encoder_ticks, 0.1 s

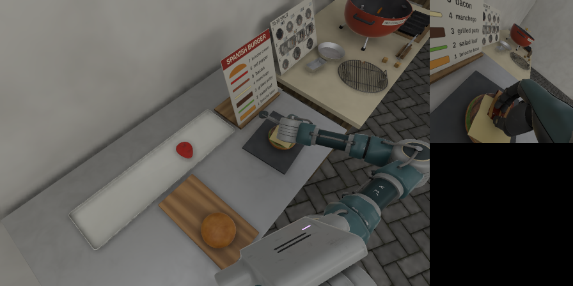R joints 68 100 -85 119 39 -80 108, 376 -544 66, 10 -12 -99, 23 -96 14, 12, tips 14 34 124, 23 61 126, 6 61 125, -10 40 66, -21 39 60. Torso joints 676. Base. Camera 127 94 878, 40 -40 -83, -66 -75 4
2827,3190,1082,3401,2495,1138,3279,12,14,34,124,23,61,126,6,61,125,-10,40,66,-21,39,60,676,0,0,2048

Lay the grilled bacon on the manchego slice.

2825,3187,1080,3389,2494,1148,3276,18,15,29,125,23,61,126,6,61,125,-10,40,66,-21,39,60,676,0,0,2048
